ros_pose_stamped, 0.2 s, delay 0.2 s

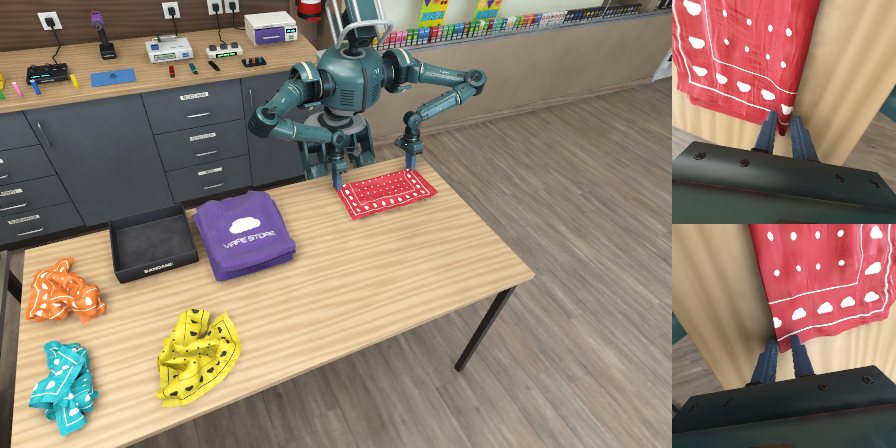R 320 -181 22, 26 -1 -96, 96 -1 26, 20. L 322 173 23, 26 -1 -96, -96 1 -26, 21. Base. Camera 1435 -786 1102, -61 34 -72, 43 90 6
right_pose: {position: {x: 0.3196, y: -0.1806, z: 0.0221}, orientation: {x: 0.704, y: 0.698, z: 0.091, w: 0.097}}
right_gripper: {position: 0.0204}
left_pose: {position: {x: 0.3220, y: 0.1734, z: 0.0226}, orientation: {x: -0.698, y: 0.703, z: -0.096, w: 0.093}}
left_gripper: {position: 0.0205}
base: {forward: 0.0000, left: 0.0000, turn_left: 0.000}

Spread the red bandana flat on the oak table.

right_pose: {position: {x: 0.3132, y: -0.1795, z: 0.0433}, orientation: {x: 0.698, y: 0.711, z: 0.055, w: 0.062}}
left_pose: {position: {x: 0.3149, y: 0.1740, z: 0.0439}, orientation: {x: -0.712, y: 0.697, z: -0.063, w: 0.059}}
base: {forward: 0.0000, left: -0.0001, turn_left: 0.000}
